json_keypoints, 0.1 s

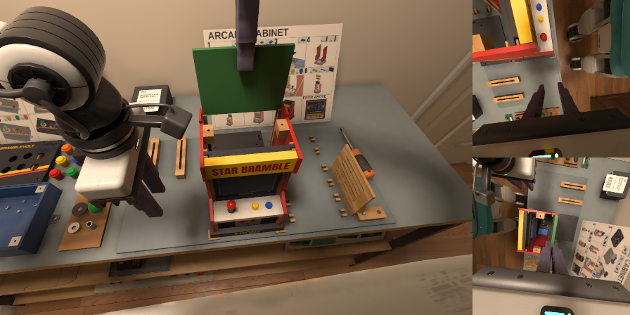R 447 -66 372, 0 0 -100, 100 -4 0, 5. L 324 110 195, 0 0 -100, -100 3 0, 35. Base. Head -8 54. Camera 143 -10 546, 58 -8 -81, -14 -99 0
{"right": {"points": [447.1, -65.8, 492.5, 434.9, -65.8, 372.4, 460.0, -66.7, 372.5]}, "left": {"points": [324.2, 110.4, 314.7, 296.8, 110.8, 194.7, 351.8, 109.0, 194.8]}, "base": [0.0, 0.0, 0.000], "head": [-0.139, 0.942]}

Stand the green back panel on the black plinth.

{"right": {"points": [447.1, -65.7, 476.5, 437.5, -65.8, 356.4, 457.5, -66.6, 356.5]}, "left": {"points": [324.0, 110.2, 314.6, 296.6, 110.6, 194.5, 351.6, 108.8, 194.6]}}
